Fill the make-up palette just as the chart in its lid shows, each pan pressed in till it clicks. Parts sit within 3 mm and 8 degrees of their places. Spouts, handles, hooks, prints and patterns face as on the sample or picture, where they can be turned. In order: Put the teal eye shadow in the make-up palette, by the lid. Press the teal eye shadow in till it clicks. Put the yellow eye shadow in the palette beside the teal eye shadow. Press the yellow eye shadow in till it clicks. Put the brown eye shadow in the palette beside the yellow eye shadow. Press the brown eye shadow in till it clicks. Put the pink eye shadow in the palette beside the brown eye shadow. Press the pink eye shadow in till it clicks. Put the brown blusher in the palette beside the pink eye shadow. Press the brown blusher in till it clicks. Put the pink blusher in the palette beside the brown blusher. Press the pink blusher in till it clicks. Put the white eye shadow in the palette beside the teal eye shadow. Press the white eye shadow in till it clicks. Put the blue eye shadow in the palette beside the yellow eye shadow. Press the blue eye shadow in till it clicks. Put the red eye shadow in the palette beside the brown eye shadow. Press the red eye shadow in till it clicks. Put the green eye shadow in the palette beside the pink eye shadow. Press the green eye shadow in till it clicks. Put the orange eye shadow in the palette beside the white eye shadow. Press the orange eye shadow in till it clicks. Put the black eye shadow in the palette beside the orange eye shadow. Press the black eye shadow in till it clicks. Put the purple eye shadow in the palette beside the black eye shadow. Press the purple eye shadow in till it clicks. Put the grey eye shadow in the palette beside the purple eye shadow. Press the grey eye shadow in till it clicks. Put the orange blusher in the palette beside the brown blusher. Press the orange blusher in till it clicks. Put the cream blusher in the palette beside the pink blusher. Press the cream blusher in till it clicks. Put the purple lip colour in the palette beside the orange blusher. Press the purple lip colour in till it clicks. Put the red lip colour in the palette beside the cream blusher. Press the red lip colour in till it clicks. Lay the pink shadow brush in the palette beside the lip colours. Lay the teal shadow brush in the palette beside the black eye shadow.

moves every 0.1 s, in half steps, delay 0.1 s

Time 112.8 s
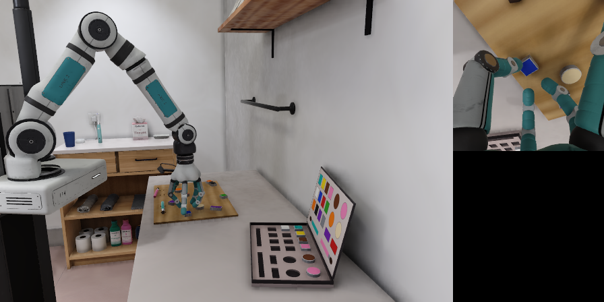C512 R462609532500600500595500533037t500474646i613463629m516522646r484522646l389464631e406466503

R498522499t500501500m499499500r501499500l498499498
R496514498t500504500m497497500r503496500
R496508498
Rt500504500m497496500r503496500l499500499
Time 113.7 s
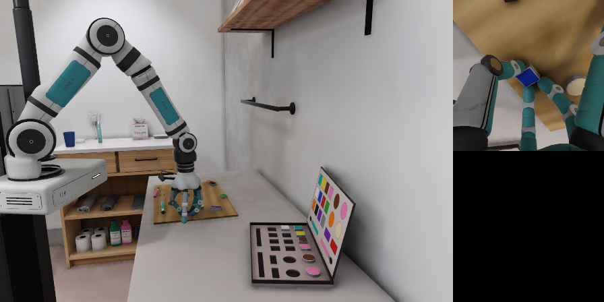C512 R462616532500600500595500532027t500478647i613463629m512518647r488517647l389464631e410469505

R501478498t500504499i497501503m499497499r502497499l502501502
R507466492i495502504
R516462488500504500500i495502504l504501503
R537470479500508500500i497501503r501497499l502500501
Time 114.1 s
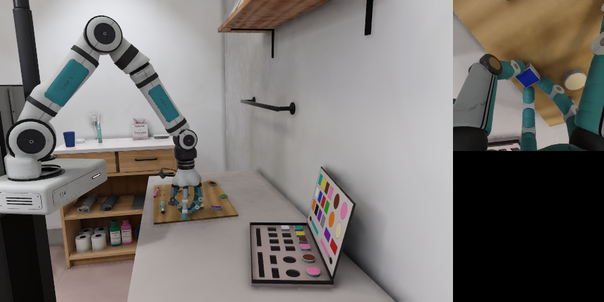C512 R463612532500600500595500533027t500478647i609464633m513517646r488517647l391465632e408468504

R559482468500510500500i498501502
R578492458500512500500l502501502
R589496451500512500500i499500500l503501502
R593498448500512500500
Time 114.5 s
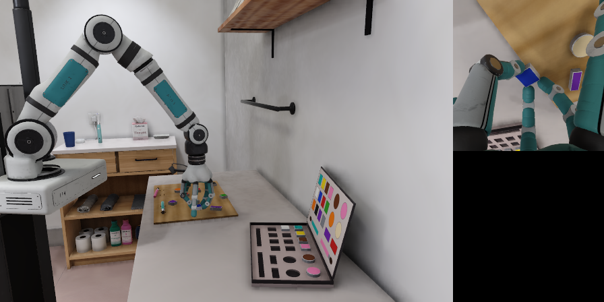C512 R473608527500600500596500527027t500478647i605466636m513517647r488517647l393465634e412469500

R593498448500510500500i500500499l501500500
R593498448500510500500i499500501l501500500
R594498449499512497500
R594498449499512497500
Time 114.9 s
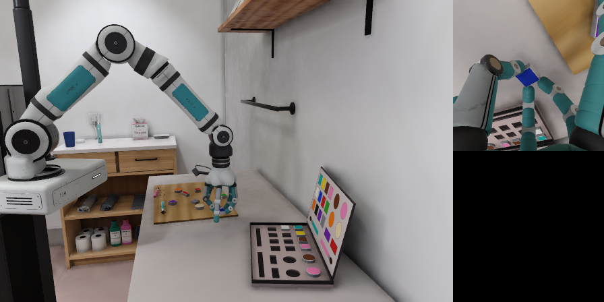C512 R496608514499600501598501518027t500478647i604466636m513517647r488517647l396466636e422477495

R594498449499510497500
R593498448500510500500
R593498448500512500500
R592500450499512497500
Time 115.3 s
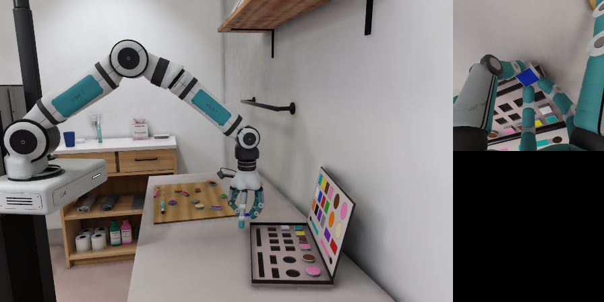C512 R514608504500600500599500510027t500478647i603466637m513517647r488517647l397466637e433488491

R588502453499512497500
R576508457501512498500
R566512463501510498500
R549512473499508497500
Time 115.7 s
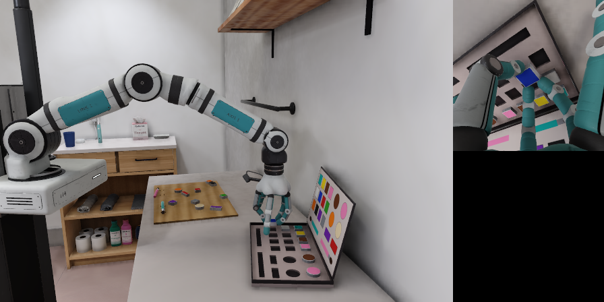C512 R535609492499600500600501500027t500478647i603466637m513517647r488517647l397466637e443504486

R534512480499508497500
R517510489
R507508495500502500500
hold
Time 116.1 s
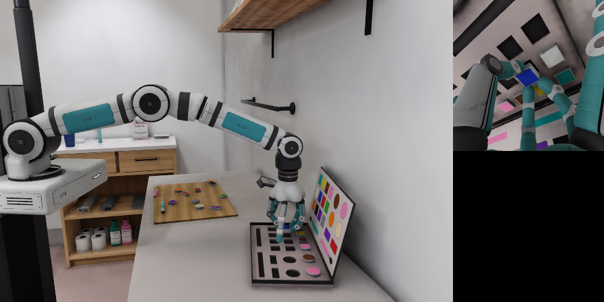C512 R544612488500600500600500495027t500478647i603466637m513517647r488517647l397466637e447516484

hold
hold
R497502496
R499506497
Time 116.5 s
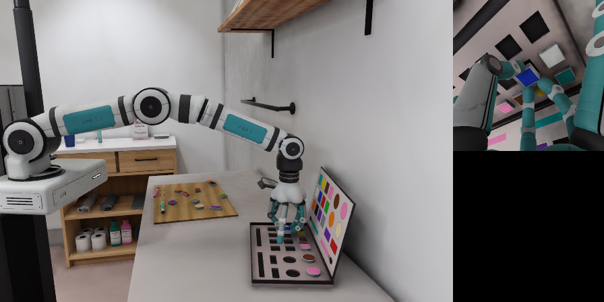C512 R544613488499600500600501494027t500478647i603466637m513517647r488517647l397466637e447518484

R499508497
R498508499
R496506498
R496504498
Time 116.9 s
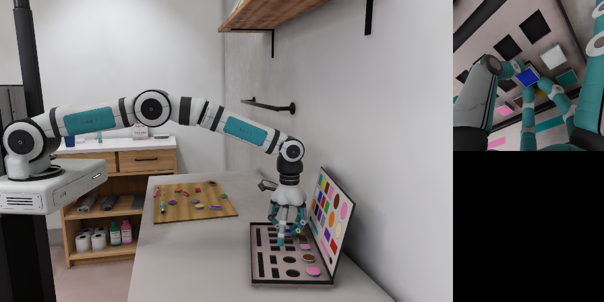C512 R545615487499600500600501494027t500478647i603466637m513517647r488517647l397466637e448520484

hold
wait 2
R496500498t500502499m500499500r500498500
R496500500t500501500m500499500r500499500
Rt500499500m500501500r500501500
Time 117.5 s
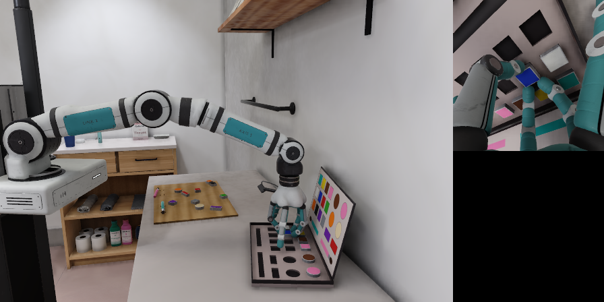C512 R544616487499600500600501494027t500478647i603466637m513517647r488517647l397466637e448520484

Rt500499500m501501500r499501500
R496500498t500499500
Rt500498500m501501500r499502500
Rt500496500m503503500r497503500
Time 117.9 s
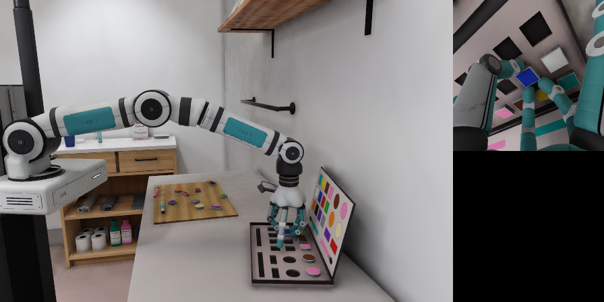C512 R544616487500600500600500494028t500477647i603466637m513518647r487518647l397466637e448519484

Rt500496500r497504500
Rt500496500m503503500
R498496499t500501500i510497492m499500500r501500500l490497492
R498484499t500506500m496496500r504496500
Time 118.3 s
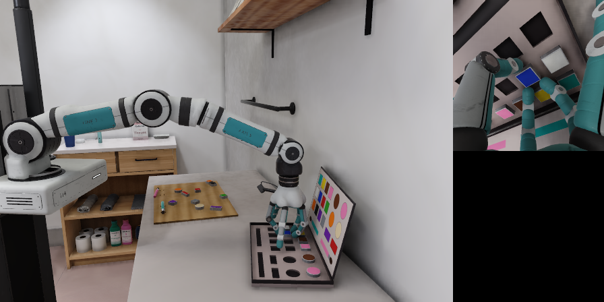C512 R544616487499600500600501494034t500474647i603466637m515520646r485520646l397466637e448519484

R498474499t500510500m494493500r506492500
R498476499t500512500m493491500r507491500
R496486498t500506500m498497500r502496500
R496494498t500503499i500501500m498498499r502498499l501500501
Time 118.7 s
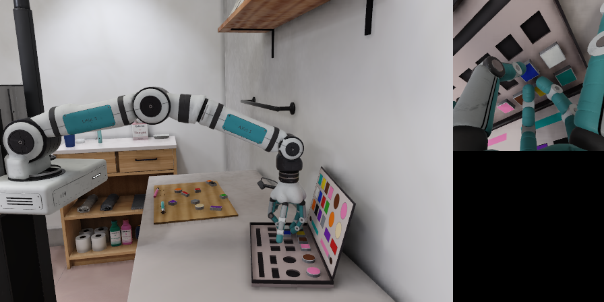C512 R544612488500600500600500494019t500483647i611464631m510514647r490514647l388463629e447517484

Rt500501500i501500498m499499500r501499500l499500500
Rt500504500m497496500r503496500
R498500499
R498502499501500498500t500501499m499499499r501499499l501500501
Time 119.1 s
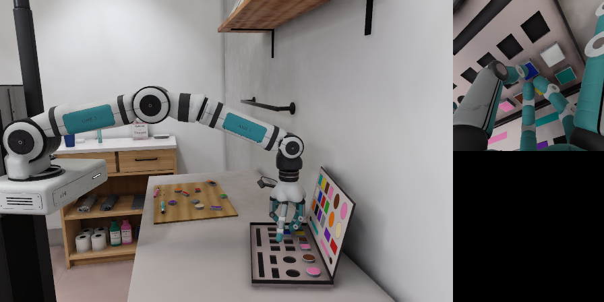C512 R544612487500600500600501494012t500487647i609465633m508512647r492512647l387463629e447517484

R496506498t500503499i502499498m498498499r502498499l503501502
R496508498t500501500i504498496m499499500r501499500l501500500
R498512499t500503499i503499498m498498499r502498499l501500501
R498522499i501500499l503501503
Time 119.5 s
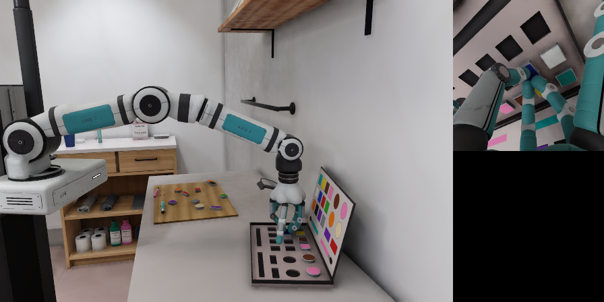C512 R544613487500600500600500494006t500490646i608465633m507510646r493509646l389464631e447517484

R496534500r502499499
R494546499i498501502l505502504
R494552499i496501503
R492554498l503501502
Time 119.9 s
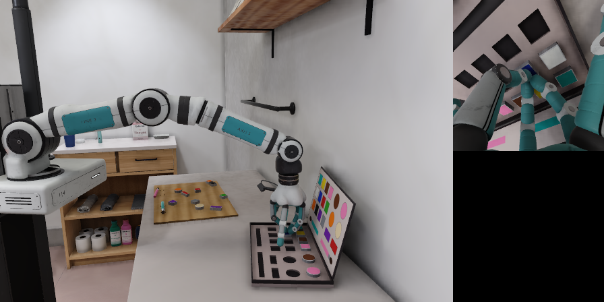C512 R545614487502600500600498494001t500492644i609465632m507507645r493506645l392465633e448519484

Ri498500501l503501502
Ri498501502
hold
R491552500
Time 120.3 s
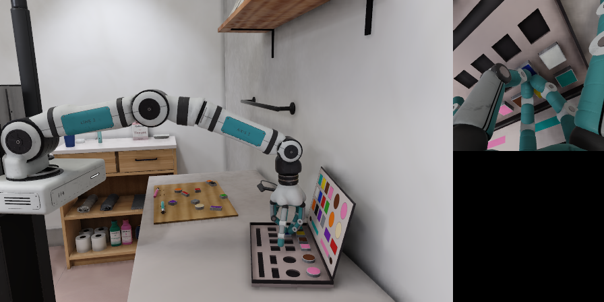C512 R545614487502600500600498494001t500492644i606465635m507507644r493506644l396466636e448520484

R491540500i501500499
R492526498i503499498
R491502500
R490478501i500500499
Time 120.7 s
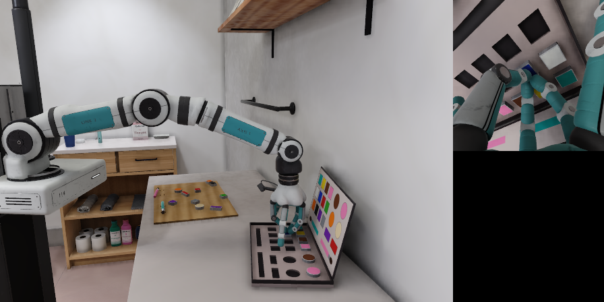C512 R545614487501600500600499494001t500493644i607466635m507507645r493506645l396466636e448519484

R485462510t500495501i502499498m501504501r499504501l498499499
R479454521500496500500t500487502i502499498m505509501r494510501l494498496
R465470542500494500500t500482502i505498495m508513501r491514501l492498494
R453488561500494500500m508511501l494498494
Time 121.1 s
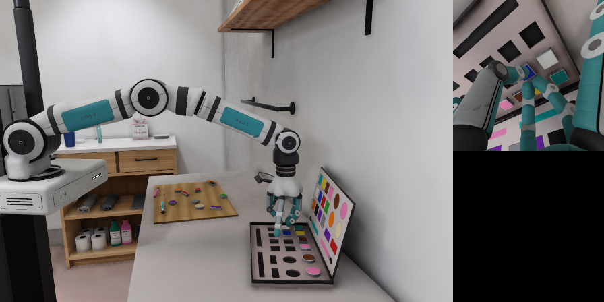C512 R542608491500600500600500496015t500484646i605466636m509512646r491512646l392465633e446512485

R440498576500494500500t500492500
R433498584500494500500
R433498589500494500500l496499496
R433498589500496500500l496499496
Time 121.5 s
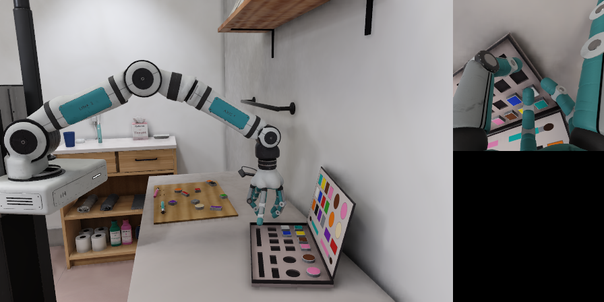C512 R529607509501600500600499501037t500473647i605466636m516521647r484521647l391465633e440499492

R433498589502494501500
R433498589502494501500
R433498589500494500500
R430498589500494500500
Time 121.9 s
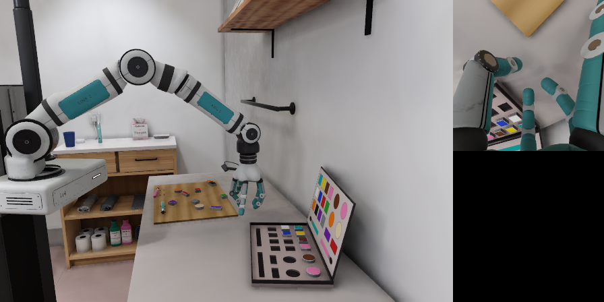C512 R515608529501600500600499505038t500473646i605466636m516522647r484522647l390465632e433491502

R430496589502494501500
R433498589502494501500
R433498589502494501500
R433498589500494500500
